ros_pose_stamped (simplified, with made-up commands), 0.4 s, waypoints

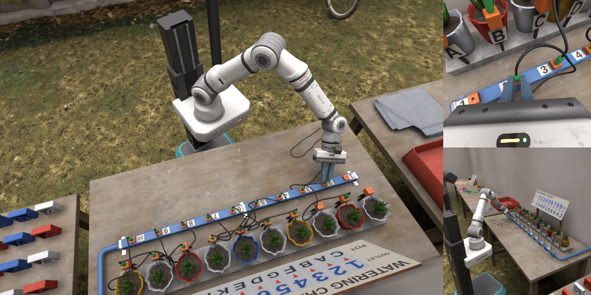R 687 168 65, 54 -45 -71, -62 -79 2, 12. Base. Camera 802 -364 969, -45 26 -85, 56 83 -5
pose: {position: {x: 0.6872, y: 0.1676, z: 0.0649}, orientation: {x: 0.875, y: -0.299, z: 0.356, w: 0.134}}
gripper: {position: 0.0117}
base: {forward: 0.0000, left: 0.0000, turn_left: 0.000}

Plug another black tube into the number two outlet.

pose: {position: {x: 0.6873, y: 0.1677, z: 0.0666}, orientation: {x: 0.874, y: -0.299, z: 0.359, w: 0.135}}
gripper: {position: 0.0237}
base: {forward: 0.0002, left: 0.0000, turn_left: 0.000}
